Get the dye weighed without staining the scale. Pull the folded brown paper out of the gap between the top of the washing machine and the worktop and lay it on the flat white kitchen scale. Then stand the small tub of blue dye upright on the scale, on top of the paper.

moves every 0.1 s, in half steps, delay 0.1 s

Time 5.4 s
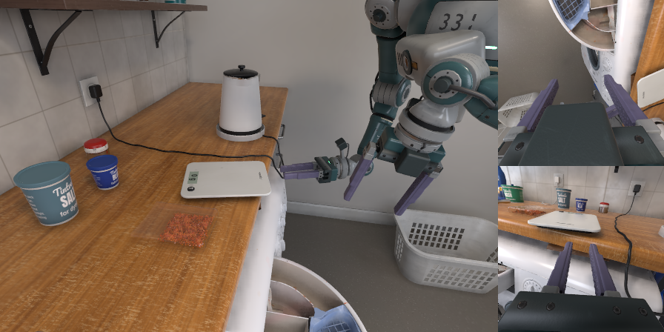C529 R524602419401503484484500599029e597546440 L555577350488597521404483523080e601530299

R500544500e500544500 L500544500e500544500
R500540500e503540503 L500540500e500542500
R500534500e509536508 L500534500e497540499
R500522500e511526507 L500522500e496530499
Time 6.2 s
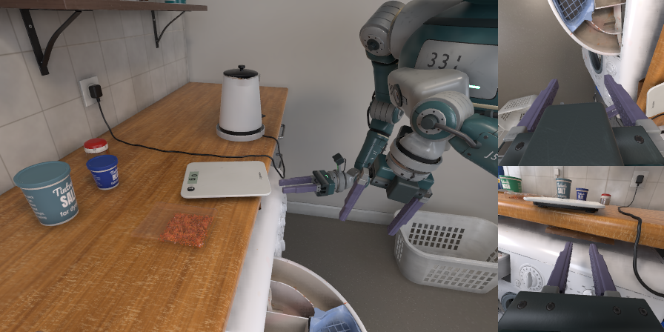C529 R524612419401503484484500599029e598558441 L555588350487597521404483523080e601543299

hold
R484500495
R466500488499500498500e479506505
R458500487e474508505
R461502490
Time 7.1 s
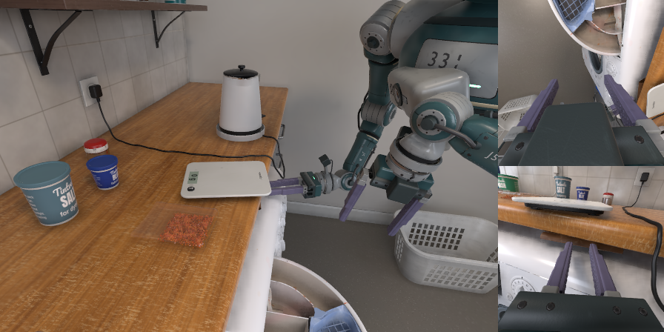C529 R512613416401504484484500599029e591561441 L555588350488597521404483523080e601543299

R467500496
R467502496
R469502496
R473500496
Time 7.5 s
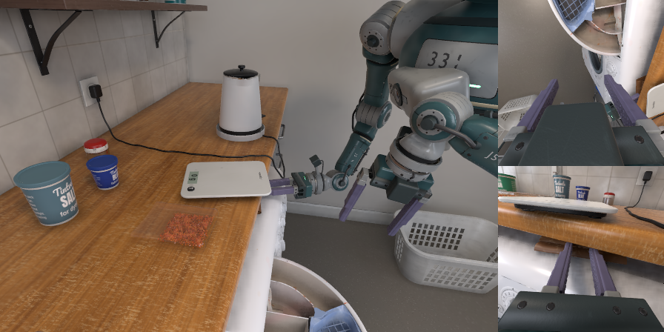C529 R506612415401504484484500599029e588562440 L555588350488597521404483523080e601543299

R485500499
hold
hold
hold
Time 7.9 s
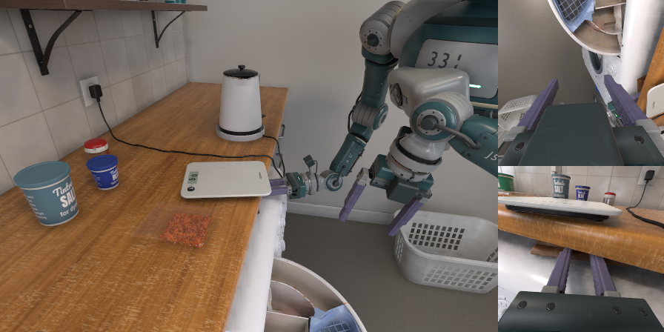C529 R502612415401504484484500599029e586563440 L555588350488597521404483523080e601543299

R500506500
R500514500501500497500
R500518500
R500518500501502497500
R500516500
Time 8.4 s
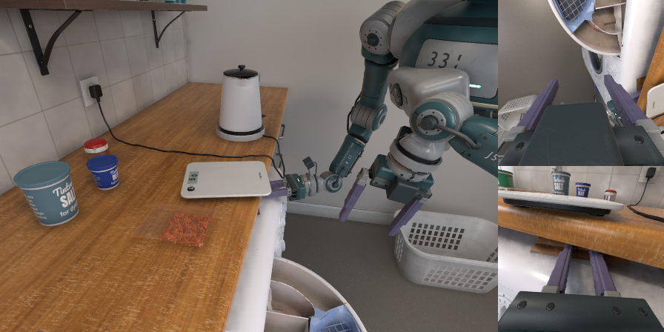C529 R502615415401505484484500599029e585563439 L555588350488597521404483523080e601543299

R502512499499500498500
R510512499
R522512497
R536510494
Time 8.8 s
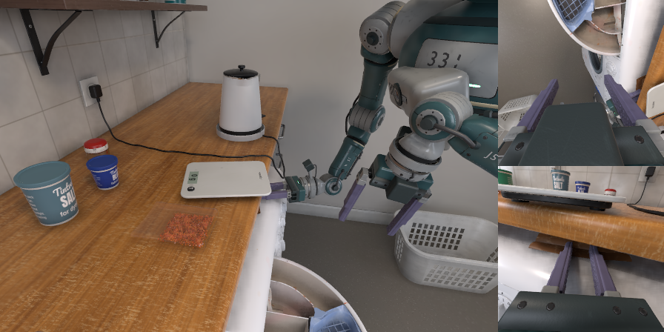C529 R502616415401504485485500599029e584564437 L555588350487597521404483523080e601543299

R546510493
R548510492
R546510493
R546510493
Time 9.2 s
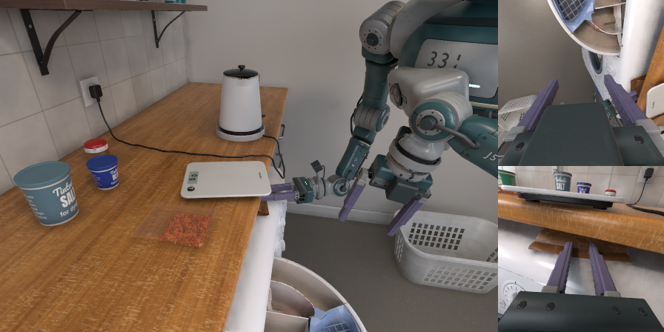C529 R509616414401504485485500599029e587563437 L555588350487597521404483523080e601543299

R546512493
R544514493501500496500
R540516493
R536516494
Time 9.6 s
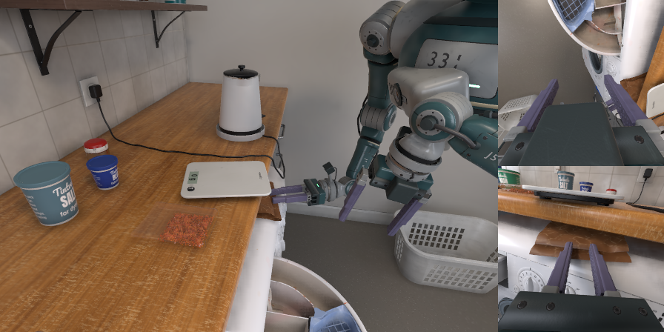C529 R517617412401505485484500599029e591563437 L555588350488597521404483523080e601543299

R530514494
R520512495
hold
hold
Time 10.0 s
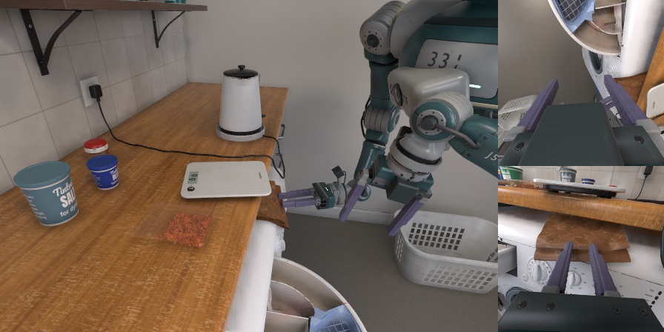C529 R523620411401506485484500599029e592563434 L555588350488597521404483523080e601543299

hold
hold
R506490504492500501500
R511480509483500500504
R520472514474500498500
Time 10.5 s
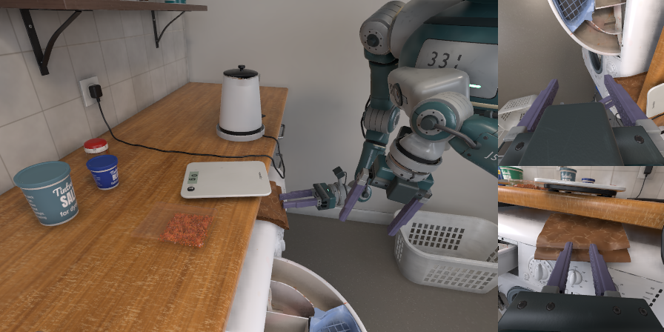C529 R524619412401505484485503599029e593562436 L555588350488597521404483523080e601543299

R524472515468498498506
R524480515465498497500
R523490511465500495510
R522496509464500493500
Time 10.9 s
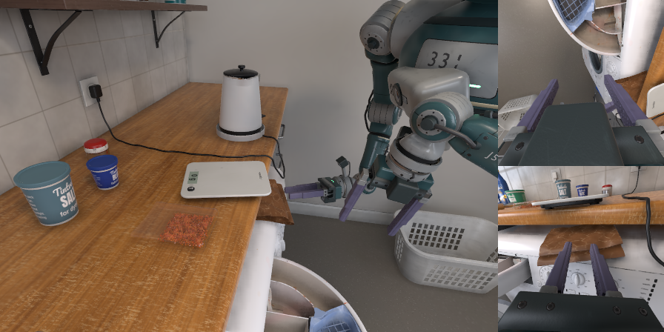C529 R529614415402504482484525595039e597559441 L555588350488597521404483523080e601543299

R522498509462498494503
R521500512462498494500
R520500510465500495500
R517502507465500495500
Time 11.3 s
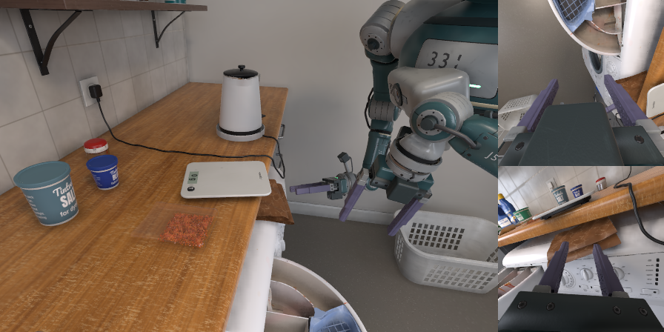C529 R533614417402504481485551585042e597558443 L555588350488597521404483523080e601543299

R515504506464500493503
R510504505464498493500
R510506505463498491500
R506508504463500491500
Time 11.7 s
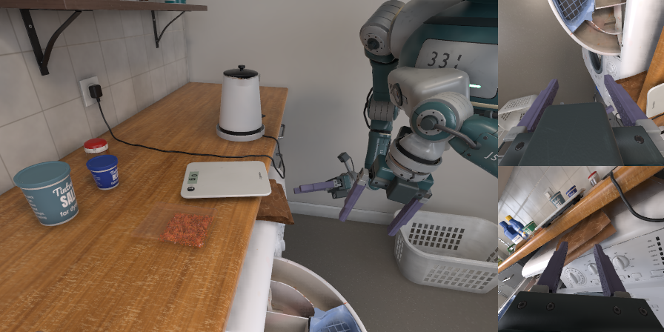C529 R536614418402504479487569572045e596558443 L555588350488597521404483523080e601543299

R503508503463500491500
R503508501463498491500
R502508499465498491500
R503508501465500491500
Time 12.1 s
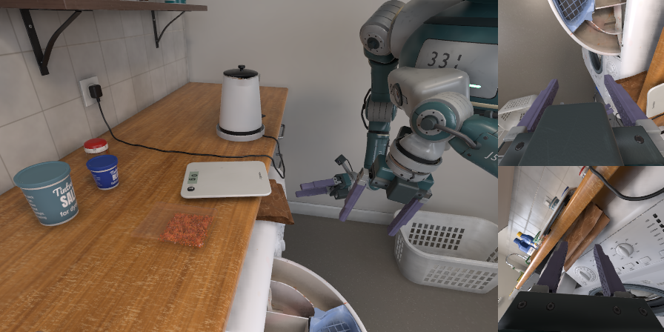C529 R537616418403504477492586551045e594559443 L555588350488597521404483523080e601543299

R503508501464500493500
R501510502464500493500
R500510500463498491500
R503508501465498491500
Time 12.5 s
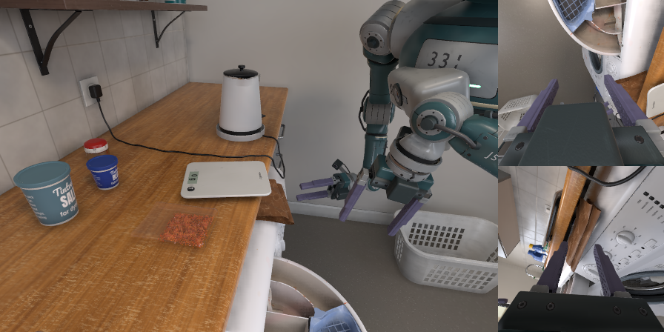C529 R537618419403504476497596528045e592561441 L555588350488597521404483523080e601543299

R503508503468500492500
R503506501473500495500
R500504500482500496500
R500502500490500497500
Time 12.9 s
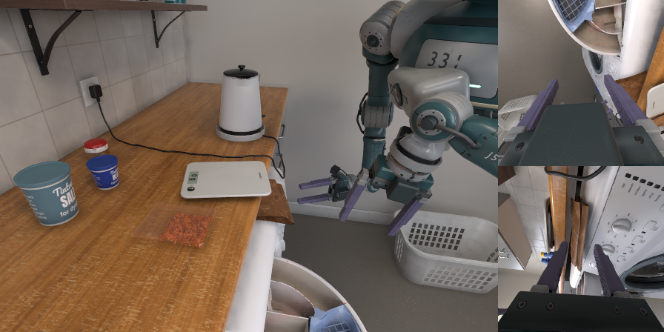C529 R538619419403503474502600505045e590562439 L555588350488597521404483523080e601543299

R500502500
hold
hold
R484500495
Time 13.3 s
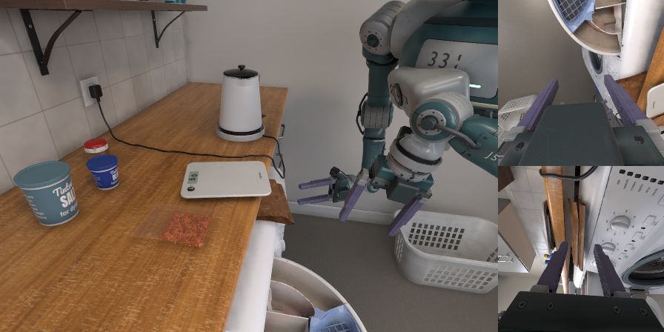C529 R538620419403504474504600501045e590562438 L555588350488597521404483523080e601543299

R466500493
R452498491
R452496491
R459488491
